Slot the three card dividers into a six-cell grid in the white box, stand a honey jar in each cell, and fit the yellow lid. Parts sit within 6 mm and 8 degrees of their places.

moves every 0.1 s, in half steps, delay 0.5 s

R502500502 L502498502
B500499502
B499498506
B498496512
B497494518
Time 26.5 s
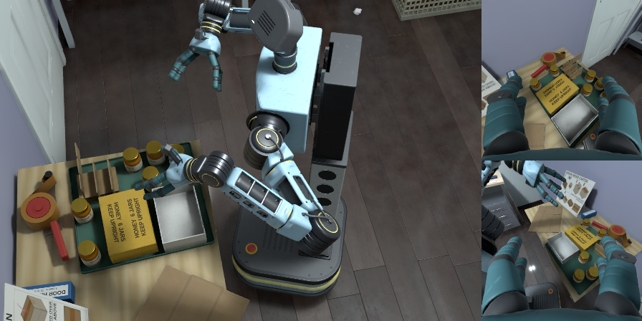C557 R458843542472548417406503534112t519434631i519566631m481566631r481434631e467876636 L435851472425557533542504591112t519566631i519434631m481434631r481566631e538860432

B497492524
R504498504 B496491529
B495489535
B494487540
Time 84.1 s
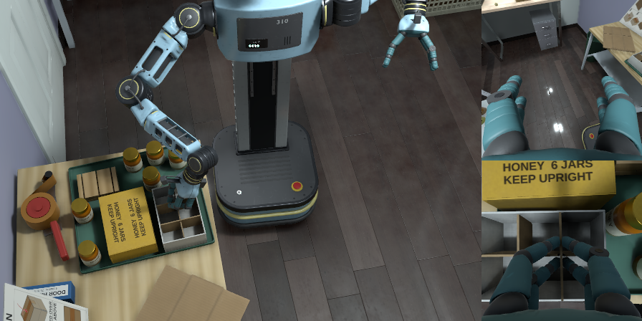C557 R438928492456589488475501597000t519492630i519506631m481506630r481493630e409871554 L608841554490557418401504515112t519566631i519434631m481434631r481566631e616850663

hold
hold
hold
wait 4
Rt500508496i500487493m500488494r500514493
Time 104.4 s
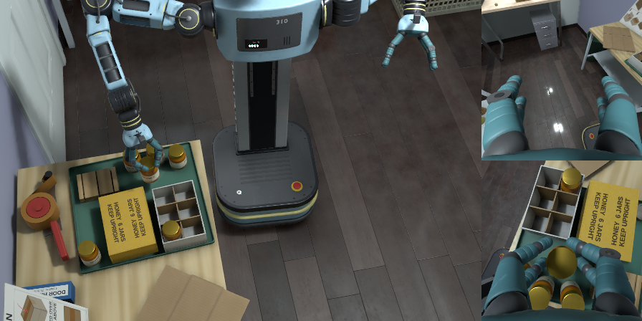C557 R418903513526585454413500451018t519480628i519514628m481530631r481470631e383832607 L608841554490557418401504515112t519566631i519434631m481434631r481566631e616851663

R554506394
R546504412
R535504435
R521502462
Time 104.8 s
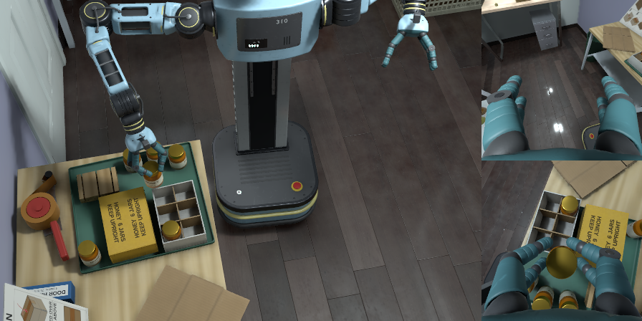C557 R424895500526585455414500450018t519480628i519514628m481530631r481470631e382838598 L608841554490557418401504515112t519566631i519434631m481434631r481566631e616851663

hold
hold
hold
hold
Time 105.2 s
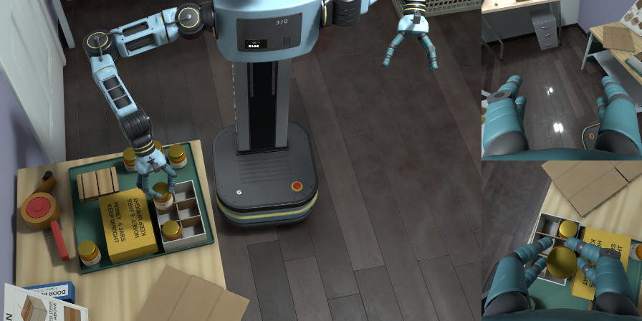C557 R433897482526585455413500450018t519480628i519514628m481530631r481470631e387851576 L608841553490557419401504515112t519566631i519434631m481434631r481566631e616851663

hold
R498516502
R498534504500502498500
R498552506
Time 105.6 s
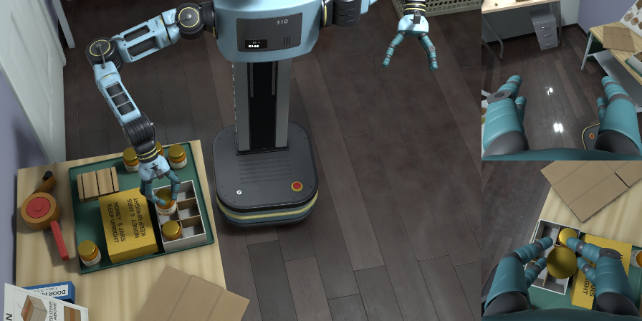C557 R434897479526585454413500450018t519480628i519514628m481530631r481470631e388853574 L608841553490557418401504515112t519566631i519434631m481434631r481566631e616851663

R498560506
R498562504
R498564504
R500558502
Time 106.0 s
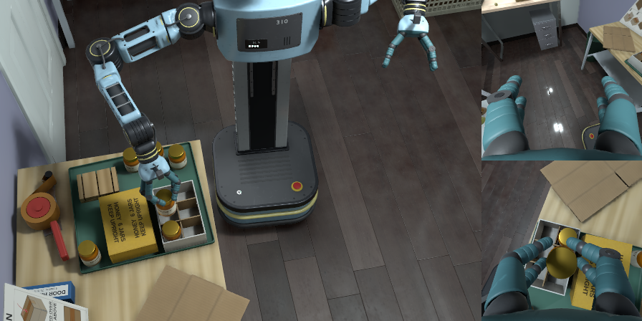C557 R434898479526585454413500450018t519480628i519514628m481530631r481470631e388853574 L608841553490557419401504515112t519566631i519434631m481434631r481566631e616851663

R500552504
R500542504
R500530504
R500518502
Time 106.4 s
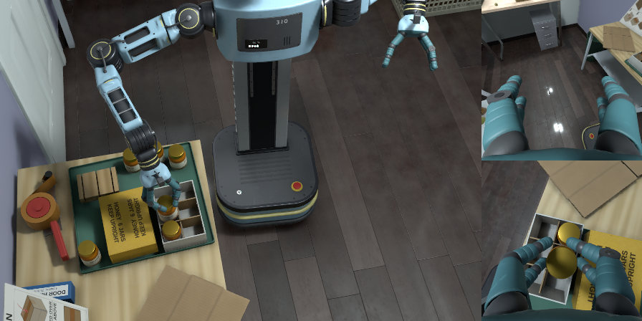C557 R434908479527585454413501451018t519480628i519514628m481530631r481470631e388855575 L608841553490557419401504515112t519566631i519434631m481434631r481566631e616851663

hold
R500500502
hold
hold
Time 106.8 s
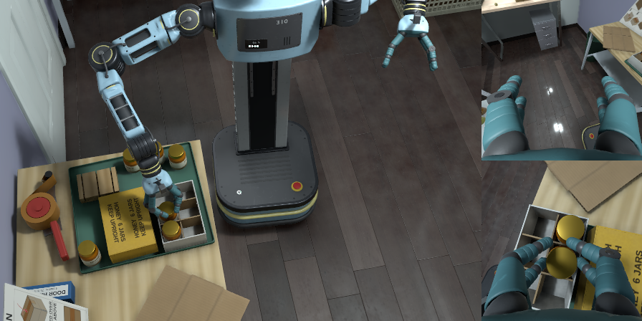C557 R434917480527585454413501451018t519480628i519514628m481530631r481470631e389857574 L608841553490557419401504515112t519566631i519434631m481434631r481566631e616851663

hold
hold
R500496502
hold
hold
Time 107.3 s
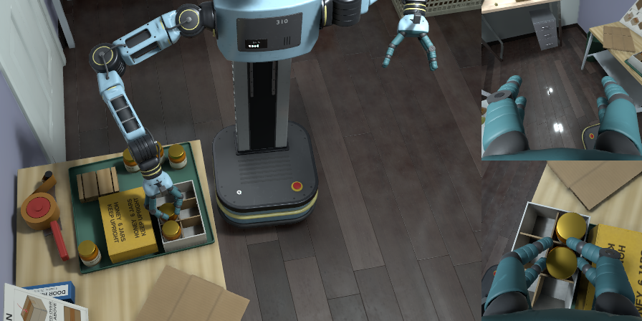C557 R434919480527585454413501451018t519480628i519514628m481530631r481470631e389858574 L608841553490557419401504515112t519566631i519434631m481434631r481566631e616851663

Rt500498501i500503501m500486497r500514497
Rt500491502i500512503m500496499r500505499
Rt500483502i500522503m500506500r500494500
Rt500483501i500523502m500510500r500491500
Ri500516501m500510500r500490500
Rt500495500m500507500r500494500
Rm500503500
hold
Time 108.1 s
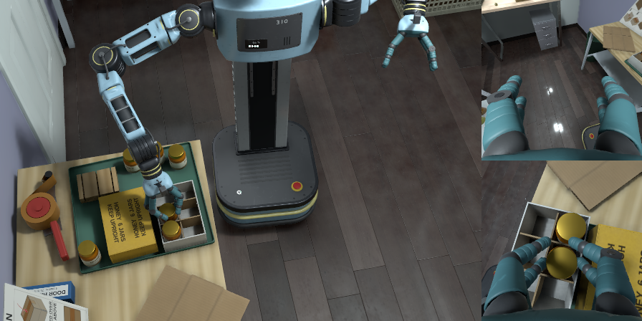C557 R434919480527585454413501451029t519475630i519520629m481531631r481469631e389858574 L608841553490557419401504515112t519566631i519434631m481434631r481566631e616851663

R500486502
R500464502
R486446495500506500500
R463438485498518500500
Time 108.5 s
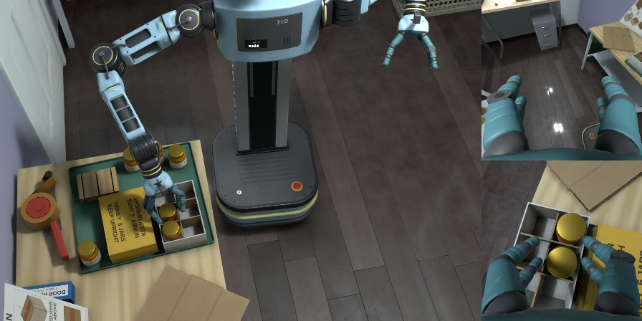C557 R434919480527585454413501451062t519461631i519539631m481540631r481460631e389858574 L608841553490557419401504515112t519566631i519434631m481434631r481566631e616851663

R438448471498532500500
R419468460496542500500
R408488455496548500500
R402500453496550500500
R402504453496550502500
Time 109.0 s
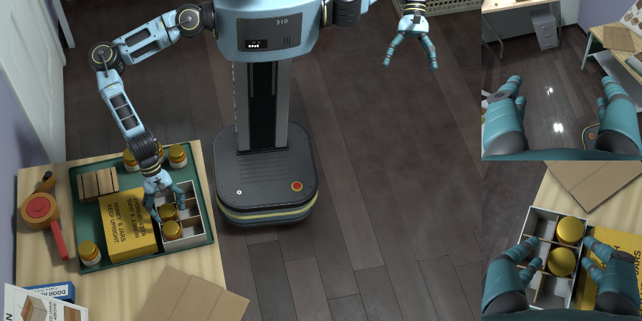C557 R434914479526585454413501451063t519461631i519539631m481540631r481460631e389857574 L608841553490557419401504515112t519566631i519434631m481434631r481566631e616851663

R400504451496552502500
R402504451496552502500
R402504451494552502500
R402504451494552502500e525508460
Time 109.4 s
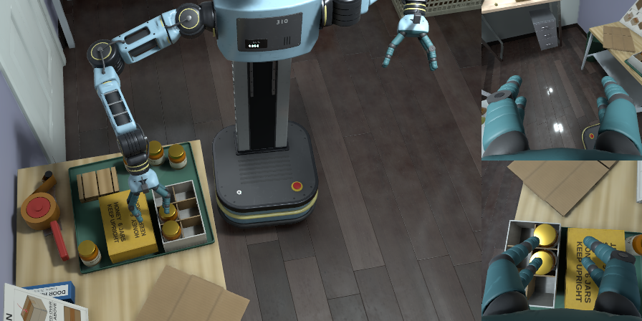C557 R420908472514584448404500474063t519461631i519539631m481540631r481460631e389856574 L608841553490557418401504515112t519566631i519434631m481434631r481566631e616851663

R402504451494552502500
R400502449494550502500
R402502449494550502500
R412502456496546502500
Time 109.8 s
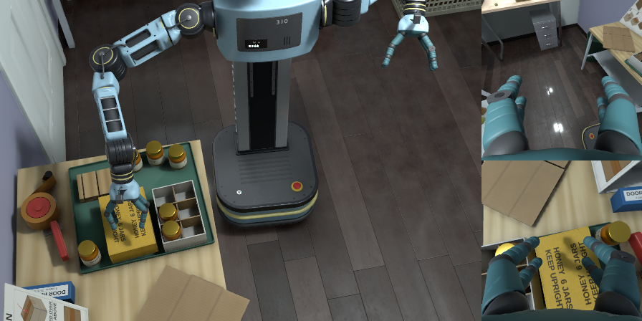C557 R405909465501583445400500499063t519461631i519539631m481540631r481460631e391857570 L608841553490557418401504515112t519566631i519434631m481434631r481566631e616851663

R429502467496538502500
R452502478498526502500
hold
hold
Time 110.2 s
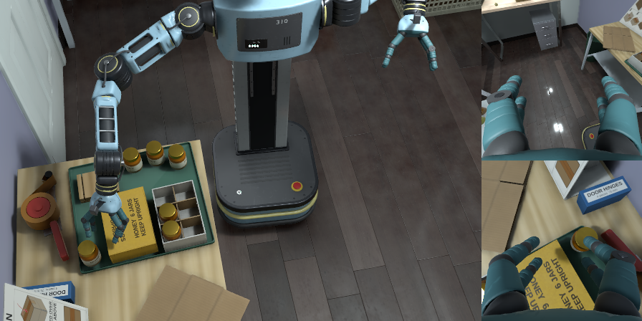C557 R389910457484582445404500527063t519461631i519539631m481540631r481460631e396859563 L608841553490557418401504515112t519566631i519434631m481434631r481566631e616850663

hold
hold
hold
hold
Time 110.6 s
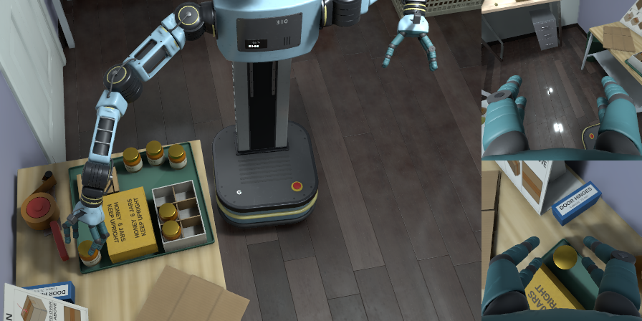C557 R376910450472581449412500548063t519461631i519539631m481540631r481460631e404859554 L608841553490557419401504515112t519566631i519434631m481434631r481566631e616851663

hold
hold
hold
R500510502498502500500
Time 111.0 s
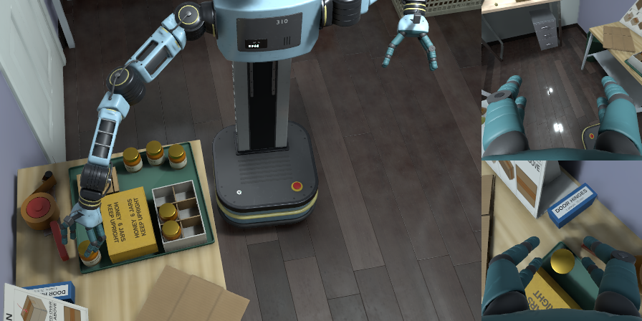C557 R374910449470581449413500550063t519461631i519539631m481540631r481460631e405859552 L608841553490557418401504515112t519566631i519434631m481434631r481566631e616851663

R498522504
R498534504
R498538504
R500536502
R500532502
R500520502
hold
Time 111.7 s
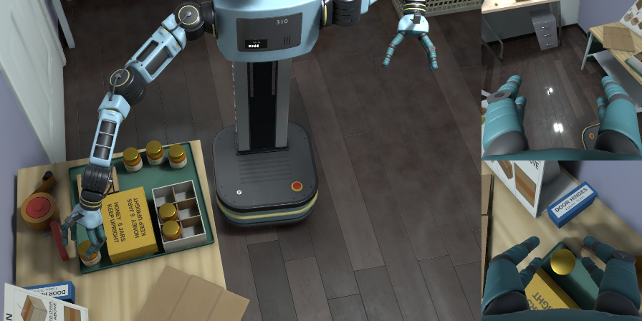C557 R374913449470580449414500551063t519461631i519539631m481540631r481460631e405860552 L608841553490557418401504515112t519566631i519434631m481434631r481566631e616851663

hold
hold
hold
R500500502t500512500i500488500m500488500r500512500
